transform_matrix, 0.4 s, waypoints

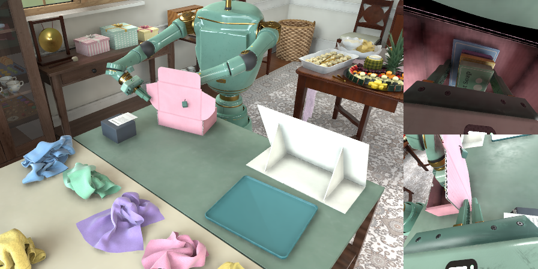R 641 -182 923, -2 84 -54, 100 2 0, 7. L 553 -2 797, 0 0 -100, 0 -100 0, 84. Base. Camera 1888 688 1625, -78 -36 -52, -43 90 1
right matrix: -0.015 1.000 -0.016 0.641 0.537 0.022 0.843 -0.182 0.843 0.004 -0.537 0.923; gripper: 0.007
left matrix: 1.000 0.005 -0.003 0.553 0.005 -1.000 -0.002 -0.002 -0.003 0.002 -1.000 0.797; gripper: 0.084
base: 0.000 0.000 0.000

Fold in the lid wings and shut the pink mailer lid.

right matrix: -0.021 0.999 -0.033 0.616 0.531 0.039 0.847 -0.149 0.847 0.001 -0.531 0.928; gripper: 0.049
left matrix: 1.000 0.005 -0.002 0.553 0.004 -1.000 -0.009 -0.001 -0.002 0.009 -1.000 0.789; gripper: 0.074
